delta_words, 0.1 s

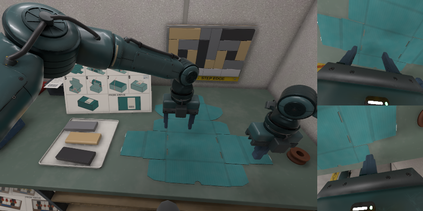R 305 413 267, 0 100 1, 100 0 -6, 0. L 69 397 378, 0 100 1, 100 0 -6, 74. Base. Camera 1380, 0 63 78, 100 0 0

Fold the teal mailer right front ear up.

R right 9 down 37 near 11 tipaway 0 L right 15 down 44 near 6 tipaway 0 open 6 B500500500
